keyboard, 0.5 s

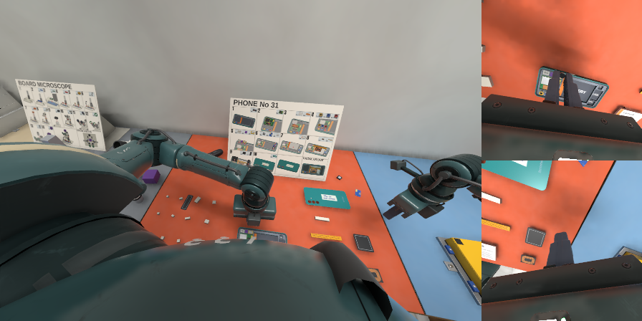R 447 464 213, 0 100 1, 91 -1 42, 0. L 37 507 209, 0 100 0, 100 0 -8, 9. Base. Head 28 47. Camera 559, 0 73 68, 100 0 0

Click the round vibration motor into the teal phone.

L> d81 f15 s29 e2 x1
